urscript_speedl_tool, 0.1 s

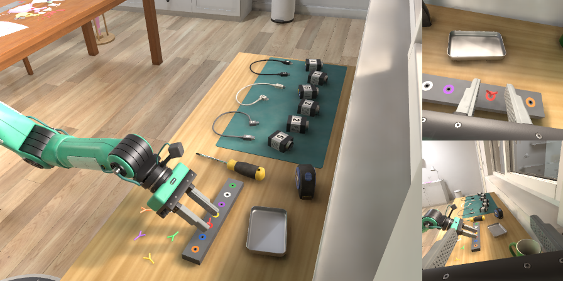R -109 373 173, 52 7 85, 85 -5 -52, 110. L -36 608 520, 74 57 -34, -42 0 -91, 38. Camera 647, -3 61 79, 100 5 0

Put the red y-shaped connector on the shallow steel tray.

speedl(in_tool([0.000, 0.000, 0.000, 0.00, 0.00, 0.00]), a=5) # right
rq_move(0) # right
speedl(in_tool([0.000, 0.000, 0.000, 0.00, 0.00, 0.00]), a=5) # left
rq_move(221) # left
